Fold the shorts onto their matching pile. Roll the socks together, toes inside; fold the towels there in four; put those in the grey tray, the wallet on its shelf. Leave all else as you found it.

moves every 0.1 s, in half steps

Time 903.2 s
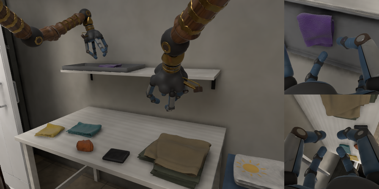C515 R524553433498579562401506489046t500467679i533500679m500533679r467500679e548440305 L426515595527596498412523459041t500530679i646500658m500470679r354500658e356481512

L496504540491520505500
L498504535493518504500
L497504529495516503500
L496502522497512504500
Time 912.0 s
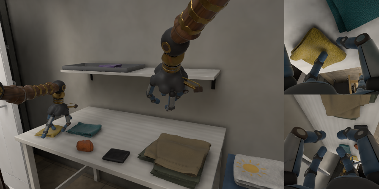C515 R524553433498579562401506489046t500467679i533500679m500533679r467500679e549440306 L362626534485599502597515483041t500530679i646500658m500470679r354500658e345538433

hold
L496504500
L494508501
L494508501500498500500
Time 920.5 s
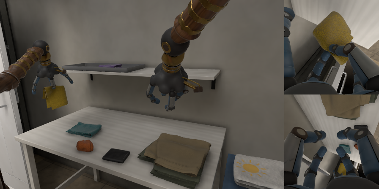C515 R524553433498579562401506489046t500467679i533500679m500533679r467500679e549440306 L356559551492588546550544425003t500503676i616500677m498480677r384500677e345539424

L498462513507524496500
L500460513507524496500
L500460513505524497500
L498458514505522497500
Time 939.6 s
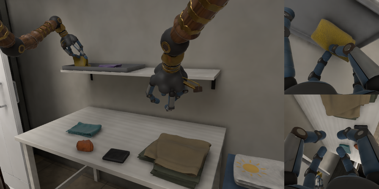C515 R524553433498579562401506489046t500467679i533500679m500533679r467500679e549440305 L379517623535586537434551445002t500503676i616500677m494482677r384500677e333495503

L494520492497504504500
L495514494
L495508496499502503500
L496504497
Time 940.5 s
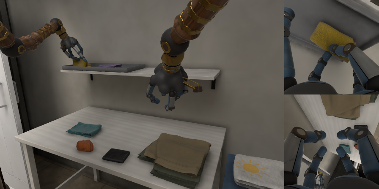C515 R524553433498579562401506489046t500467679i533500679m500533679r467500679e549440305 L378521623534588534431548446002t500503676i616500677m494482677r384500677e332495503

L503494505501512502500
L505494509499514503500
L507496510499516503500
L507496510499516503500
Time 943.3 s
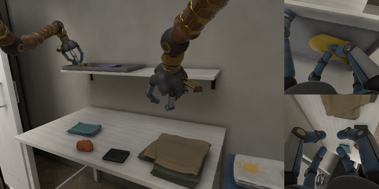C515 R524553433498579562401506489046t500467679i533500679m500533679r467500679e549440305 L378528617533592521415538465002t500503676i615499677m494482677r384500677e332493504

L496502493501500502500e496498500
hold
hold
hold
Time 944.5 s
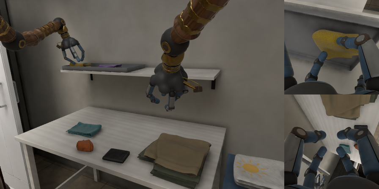C515 R524553433498579562401506489046t500467679i533500679m500533679r467500679e548440305 L378524616530594515414533462040t500530679i645500658m500470679r354500658e332487508

L498484496
L497482499497500504500
L497482499497500504500
L499482498496500502500
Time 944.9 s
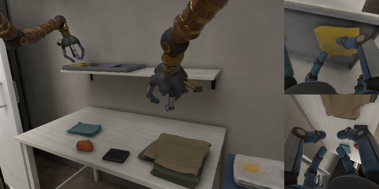C515 R524553433498579562401506489046t500467679i533500679m500533679r467500679e548440305 L377520616527595513413530461040t500530679i646500658m500470679r355500658e333484510

L496484500498500501500
L492484506
L487484514499502503500
L485478519
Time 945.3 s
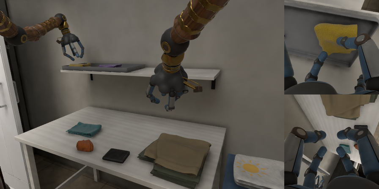C515 R524553433498579562401506489046t500467679i533500679m500533679r467500679e548440305 L376517618526596511412528462040t500530679i646500658m500470679r355500658e333480513

L486474521499502503500
L486476521499502503500
L485474519499502503500
L485474519
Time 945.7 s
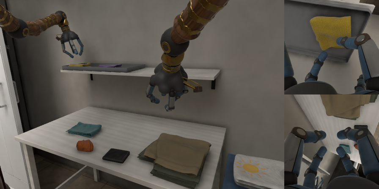C515 R524553434498579562401506489046t500467679i533500679m500533679r467500679e548440305 L373512623524596510411526463040t500530679i646500658m500470679r355500658e334470517

L486476516499500503500
L489480513500502504500
L491484509
L494490505
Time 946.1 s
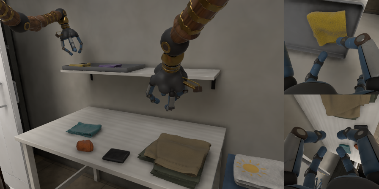C515 R524553433498579562401506489046t500467679i533500679m500533679r467500679e548440305 L371508627523597509410524464040t500530679i646500658m500470679r355500658e336463520

L496494502
L497498499
hold
hold
L505500497
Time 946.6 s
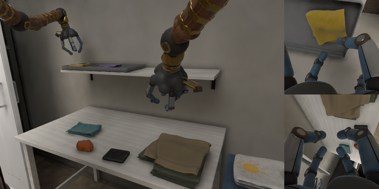C515 R524553433498579562401506489046t500467679i533500679m500533679r467500679e548440305 L371507628522597509410524464040t500530679i646500658m500470679r355500658e336462520

L515502499
L526506502501502502500
L532510506
L536514504503502501500
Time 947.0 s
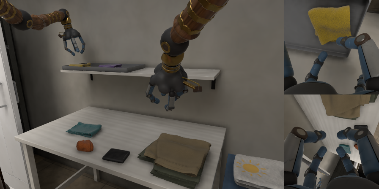C515 R524553433498579562401506489046t500467679i533500679m500533679r467500679e548440305 L376509629522597509410524464040t500530679i646500658m500470679r355500658e340460521

L533514503504502503500
L530518502
L529520503503500501500
L527524504505502502500
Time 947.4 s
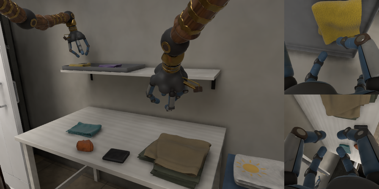C515 R524553433498579562401506489046t500467679i533500679m500533679r467500679e548440305 L384514630520597511409523466040t500530679i646500658m500470679r355500658e345459522

L526526502
L522528502501500502500
L517530502501500502500
L513534500502500504500
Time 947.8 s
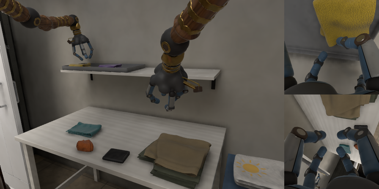C515 R524553433498579562401506489046t500467679i533500679m500533679r467500679e548440305 L389519632519597511408522467040t500530679i646500658m500470679r355500658e351458522

L509534500
L509530500501500502500
L505526497499500503500
L500520496
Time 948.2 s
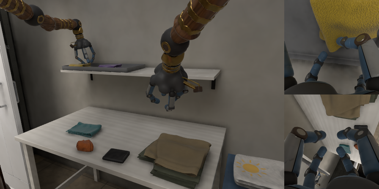C515 R524553433498579562401506489046t500467679i533500679m500533679r467500679e548440305 L392528633517598511408520467040t500530679i646500658m500470679r355500658e356454522

L500510496
L497504495
hold
hold
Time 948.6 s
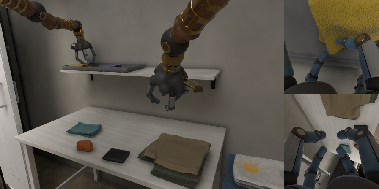C515 R524553433498579562401506489046t500467679i533500679m500533679r467500679e548440305 L392530633516598511408519467040t500530679i646500658m500470679r355500658e359451523

hold
hold
L497500490t500496500m500505500
hold
L497500490500500500500t500496500m500505500
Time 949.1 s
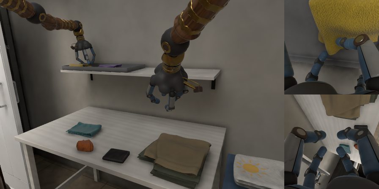C515 R524553433498579562401506489046t500467679i533500679m500533679r467500679e548440305 L392530633516598511408519467034t500527678i646500658m500473679r355500658e358453522

Lt500496501m500506500
Lt500496501m500505500
Lt500495500m500506500
L498498492500500500500t500494500m500506500
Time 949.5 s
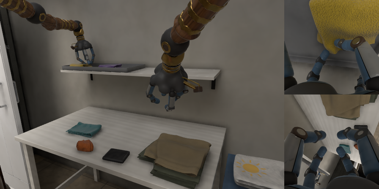C515 R524553433498579562401506489046t500467679i533500679m500533679r467500679e548440305 L392530633516598511408519467023t500522679i646500658m500479679r355500658e358452522

L497500490t500494500m500506500
L499498489501500502500t500495500m500506499
Lt500494499m500507499
L496498493500500500500t500494500m500506500
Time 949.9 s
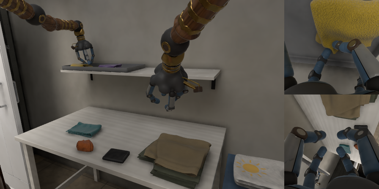C515 R524553433498579562401506489046t500467679i533500679m500533679r467500679e548440305 L393530632515598511407518467010t500515679i646500658m500486679r355500658e358454522

L496498493t500495500m500506500
L498498492t500495500m500507499
Lt500493499m500509500
L498500492t500497499m500509500
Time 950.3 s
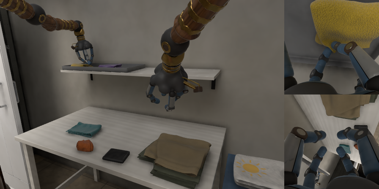C515 R524553433498579562401506489046t500467679i533500679m500533679r467500679e548440305 L393530632515598511407518467004t500511681i646500658m500488682r355500658e358454522

Lt500493496m500511494
Lt500489494i496500503m500517491r503500502
L497500490t500486493i492500507m499520489r508500506
L497500490501500502500i492500506r510500508
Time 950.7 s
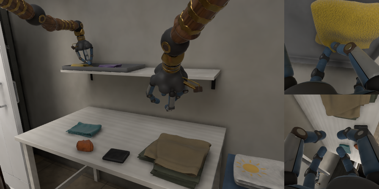C515 R524553433498579562401506489046t500467679i533500679m500533679r467500679e548440305 L393530632515598511407518467002t500510680i642500661m501488683r361500664e357455522

Li492500506r507500505
Li492500506r503500502
Li492500505r501500501
Li492500505
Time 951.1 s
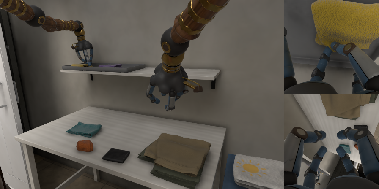C515 R524553433498579562401506489046t500467679i533500679m500533679r467500679e548440305 L393530631514598512407517467002t500510681i632500669m501489684r372500672e357456522

Li492500505r498500499
L496498493i492500505
L500494491499500498500i492500504
L500492487i495500502
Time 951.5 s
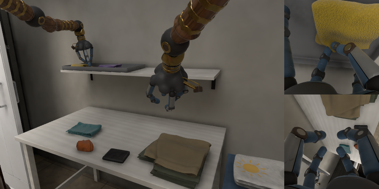C515 R524553433498579562401506489046t500467679i533500679m500533679r467500679e548440305 L393530631515598511407518467002t500510681i622500675m501489684r372500672e357457522

L502492486500500496500i497500501
L502492483i496500502r499500499
L502494483500502496500
L502496486
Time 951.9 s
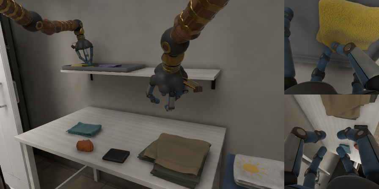C515 R524553433498579562401506489046t500467679i533500679m500533679r467500679e548440305 L395528629517598511408520467002t500510681i617500677m501489684r374500673e353464520

L500496491501500497500
L499496494
hold
hold
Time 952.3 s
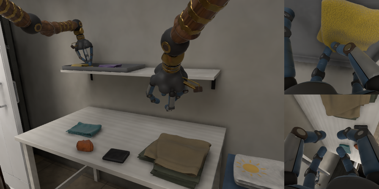C515 R524553433498579562401506489046t500467679i533500679m500533679r467500679e548440305 L395528628518598512408521467002t500510681i616500677m501489684r376500674e352466519

hold
L498498496
L499496498t500491494i503500498m499517490r496500498
L504492500t500502497i514500492m499503494r492500494
L505488502t500518501i517500491m499487496r485500489
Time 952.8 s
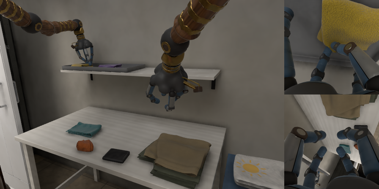C515 R524553433498579562401506489046t500467679i533500679m500533679r467500679e548440305 L395528628518598512408521467002t500510680i617500676m501489683r374500673e353465519

L505486502499500498500t500519500i522500486m499482496r488500491
L504486500t500517499i517500487m500480498r487500490
L501486497498500496500t500506499i512500490m500488500r490500492
L498484496500500496500i507500494m500496501
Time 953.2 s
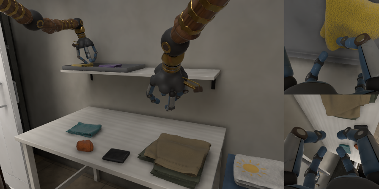C515 R524553433498579562401506489046t500467679i533500679m500533679r467500679e548440305 L397525629520598510408522467040t500530679i642500660m500471678r357500660e354461521

L495484496500500496500
L495486494
L493482495501500497500
L492484493500500496500
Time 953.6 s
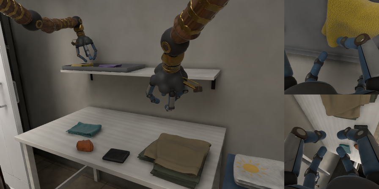C515 R524553433498579562401506489046t500467679i533500679m500533679r467500679e548440305 L397522628522597511409524467040t500530679i646500657m500470679r354500657e353462520

L492486493
L493486490500498496500
L490482485500494496500
L483478480502490495500e470530491
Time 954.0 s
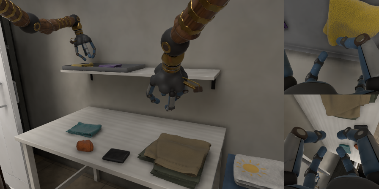C515 R524553433498579562401506489046t500467679i533500679m500533679r467500679e548440305 L396518627524596511410527465040t500530679i646500657m500470679r354500657e349466519

L477470474503486492500
L474468466503484489500
L474470464502482487500
L475476461501482488500
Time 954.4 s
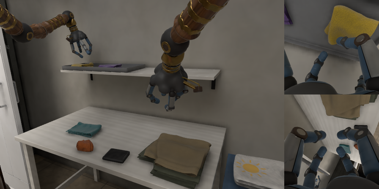C515 R524553433498579562401506489046t500467679i533500679m500533679r467500679e548440305 L391512621529594518417534455040t500530679i646500657m500470679r354500657e340479514

L476480458502482490500
L477484456503482492500
L474486455503480492500
L473488453503482494500
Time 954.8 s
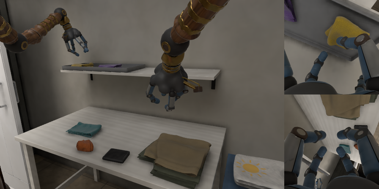C515 R524553433498579562401506489046t500467679i533500679m500533679r467500679e549440305 L386508612532591525427541445040t500530679i646500657m500470679r354500657e335492506

L475490452503482494500
L477494456503484494500
L480496461503486496500
L482498469501488497500
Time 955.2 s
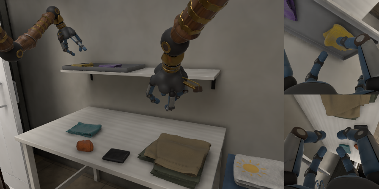C515 R524553433498579562401506489046t500467679i533500679m500533679r467500679e549440305 L382506602532589533437546438040t500530679i646500657m500470679r354500657e333502497

L486500478501492497500
L491500487
hold
L498498496
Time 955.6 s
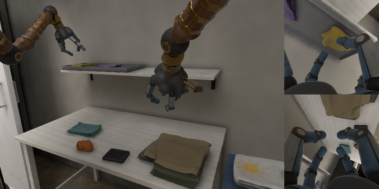C515 R524553433498579562401506489046t500467679i533500679m500533679r467500679e549440306 L380506599532588535440547436040t500530679i646500657m500470679r354500657e332505494

hold
hold
Rt500496502i506500502m500504502r494500502
Rt500478506i525500506m500522506r475500506
Rt500456506i575500501m500550506r425500501
